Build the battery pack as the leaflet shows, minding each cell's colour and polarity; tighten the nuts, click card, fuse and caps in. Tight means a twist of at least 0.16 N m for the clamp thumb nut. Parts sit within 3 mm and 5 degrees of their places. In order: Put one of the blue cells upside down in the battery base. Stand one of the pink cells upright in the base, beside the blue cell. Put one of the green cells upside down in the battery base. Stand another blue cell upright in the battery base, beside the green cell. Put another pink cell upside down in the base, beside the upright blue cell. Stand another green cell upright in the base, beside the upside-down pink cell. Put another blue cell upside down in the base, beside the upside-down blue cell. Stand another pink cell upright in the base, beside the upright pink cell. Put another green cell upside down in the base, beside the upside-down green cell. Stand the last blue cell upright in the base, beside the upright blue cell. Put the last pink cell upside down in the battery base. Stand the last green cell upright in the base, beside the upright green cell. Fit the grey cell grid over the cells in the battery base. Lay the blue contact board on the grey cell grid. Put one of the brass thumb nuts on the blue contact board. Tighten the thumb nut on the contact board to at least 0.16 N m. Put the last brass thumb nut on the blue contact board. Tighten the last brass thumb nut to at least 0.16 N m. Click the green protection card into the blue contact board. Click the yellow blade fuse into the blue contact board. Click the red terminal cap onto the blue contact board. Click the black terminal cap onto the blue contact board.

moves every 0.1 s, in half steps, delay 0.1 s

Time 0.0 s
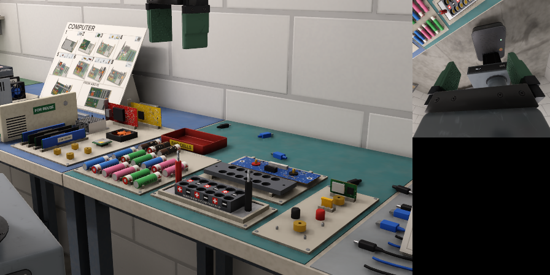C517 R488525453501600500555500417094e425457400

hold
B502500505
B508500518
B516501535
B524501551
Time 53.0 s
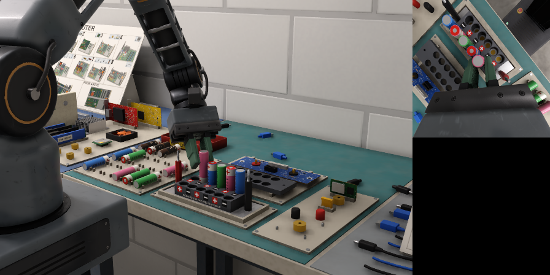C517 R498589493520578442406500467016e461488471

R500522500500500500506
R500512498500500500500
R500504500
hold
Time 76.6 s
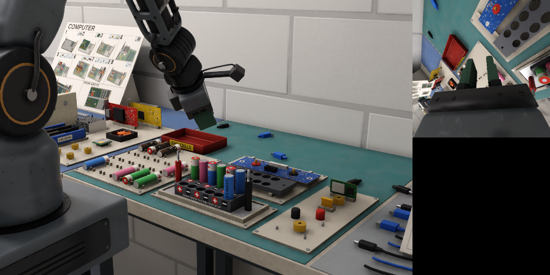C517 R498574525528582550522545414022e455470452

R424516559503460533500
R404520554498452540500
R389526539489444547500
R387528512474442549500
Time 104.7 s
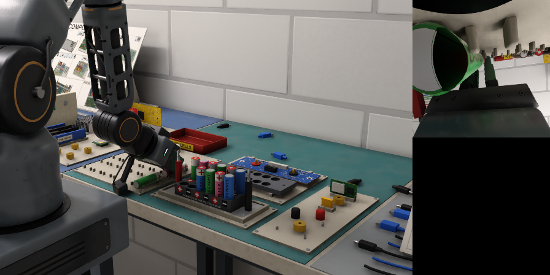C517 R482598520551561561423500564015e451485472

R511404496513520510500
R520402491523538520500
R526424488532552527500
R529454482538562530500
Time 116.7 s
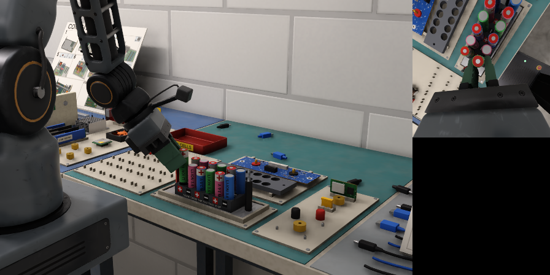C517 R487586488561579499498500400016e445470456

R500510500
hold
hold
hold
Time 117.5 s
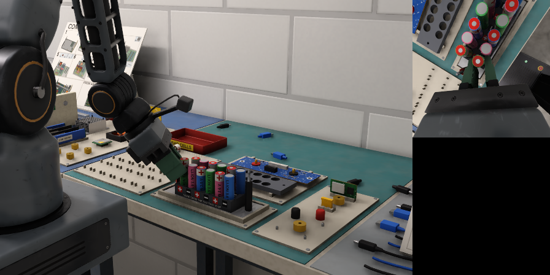C517 R487592488562579499499500400016e447473460

hold
hold
R500500500
hold
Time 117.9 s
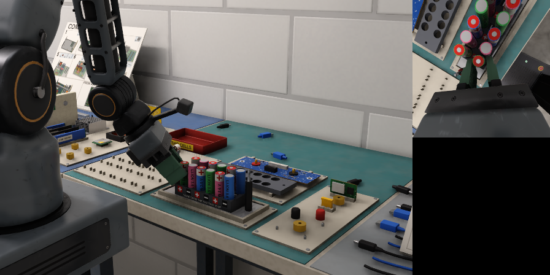C517 R487592488562579499499500400022e447474461

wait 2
R500478500
R500452500
R500436498
R500432500500500500540
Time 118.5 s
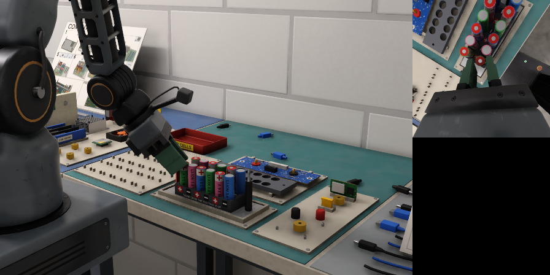C517 R487585488562579499499500400022e446470457

R502428502500500500540
R504424503500502502540
R513414506499510506540
R528412515498522514540
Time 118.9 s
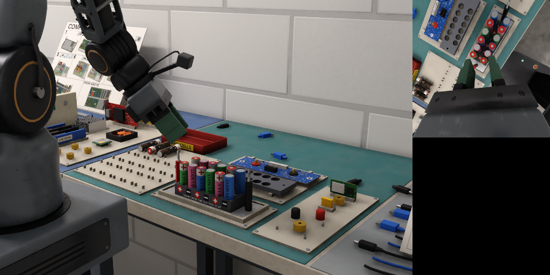C517 R487569488561580498497500400035e441462443

R552448530502536529533
R570494545506548541500
R579534549511550546500
R578556547515546545500
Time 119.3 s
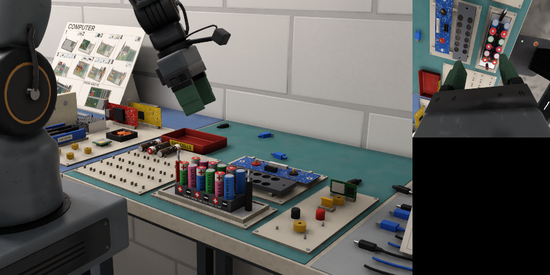C517 R500561496537592486468499405071e446462442

R577570540518540537500
R573582536521534532500
R561592526520526525500
R548598518518520517500
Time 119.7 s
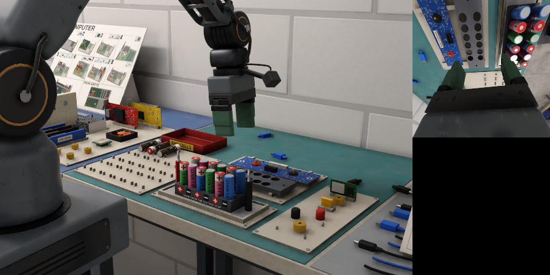C517 R516576504507600494443499418072e465476455

R529590509511512510500
R512574502504506503500
R502544500
hold
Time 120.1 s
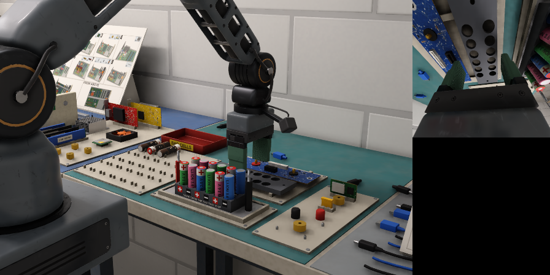C517 R522594506500600499437499423072e476489460

hold
hold
R499504494500502500500
R498508489
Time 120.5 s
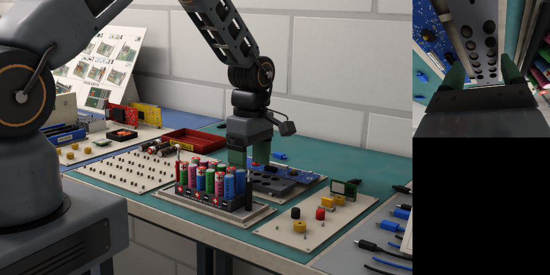C517 R522595506500600500437500423072e477489461

R499518494
R498530498
R500530500
R500522500
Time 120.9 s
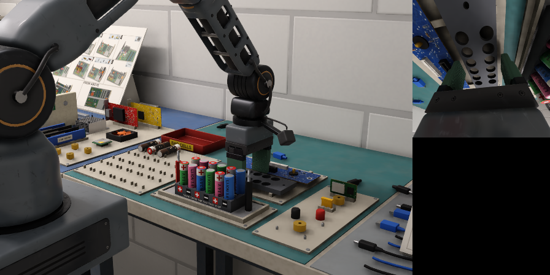C517 R522600504500600500436500423072e478491461

R500510500
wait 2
R500500500500500500494
hold
R500500500500500500494
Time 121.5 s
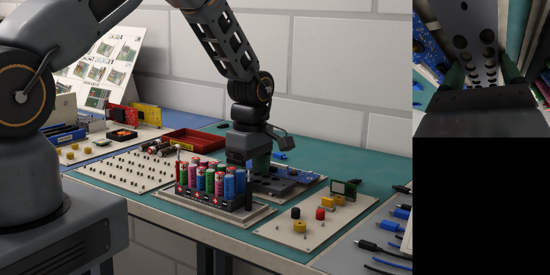C517 R522602505500600500436500423072e479493462

hold
R500500500500500500494
hold
R500500500500500500494
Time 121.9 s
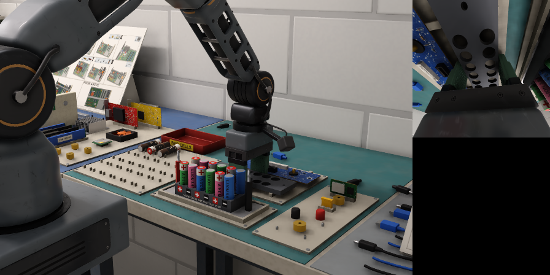C517 R522602505500600500436500423060e479493462

hold
R500500500500500500494
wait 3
R498468498
R493436493
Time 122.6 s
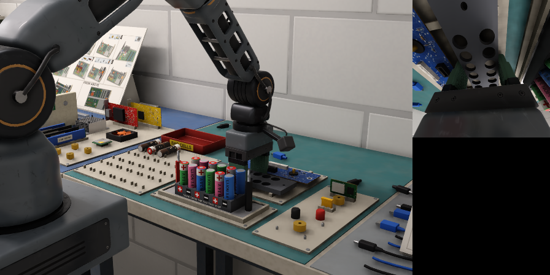C517 R522602505500600500436500423059e479493462

R481416477
R468412459
R456418442
R446434433500500502500
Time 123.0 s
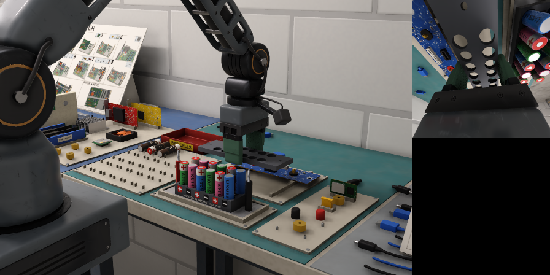C517 R518585500501600500436501423059e472480455

R439458428
R441482428
R459516451
R479540476
